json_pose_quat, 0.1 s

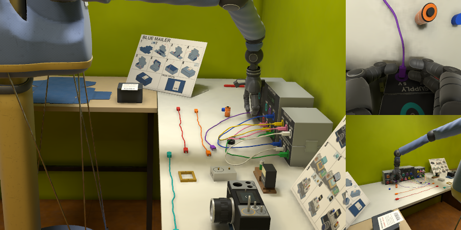R 868 -58 28, 8 8 -99, 18 98 9, 23, tips 0 -24 159, 15 22 160, -15 22 160. Base. Camera 90 -1874 640, 21 93 -31, 98 -22 3
{"arm": {"position": [0.868, -0.058, 0.028], "rotation": [0.038, 0.092, 0.994, 0.042], "gripper": 0.023, "thumb": [0.000, -0.024, 0.159], "index": [0.015, 0.022, 0.160], "middle": [-0.015, 0.022, 0.160]}, "base": [0.000, 0.000, 0.000]}

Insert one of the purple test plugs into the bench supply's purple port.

{"arm": {"position": [0.868, -0.059, 0.027], "rotation": [0.038, 0.093, 0.994, 0.041], "gripper": 0.025, "index": [0.015, 0.024, 0.160], "middle": [-0.015, 0.023, 0.160]}}
